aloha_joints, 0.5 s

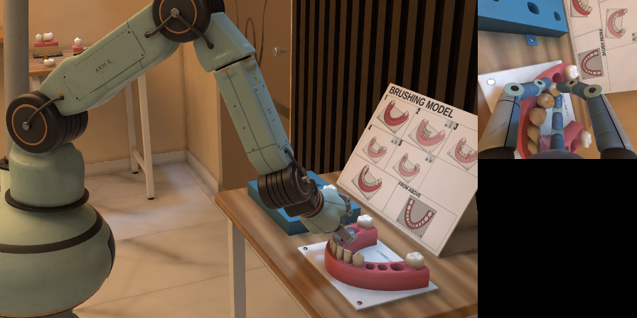R joints 41 44 106 -85 -50 93, 522 -237 69, 72 33 -62, 64 -66 39, 17, tips 0 -20 146, 8 4 142, -17 10 146. Torso joints 281. Base. Camera -80 -1207 658, 33 87 -36, 93 -36 -2
[0.708, 0.760, 1.851, -1.478, -0.876, 1.619, 0.12, 0.000, -0.020, 0.146, 0.008, 0.004, 0.142, -0.017, 0.010, 0.146, 0.281, 0.000, 0.000, 0.000]

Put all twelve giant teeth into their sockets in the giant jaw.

[0.643, 0.598, 2.010, -1.371, -0.812, 1.614, 0.25, 0.000, -0.026, 0.146, 0.022, 0.012, 0.146, -0.023, 0.013, 0.147, 0.281, 0.000, 0.000, 0.000]
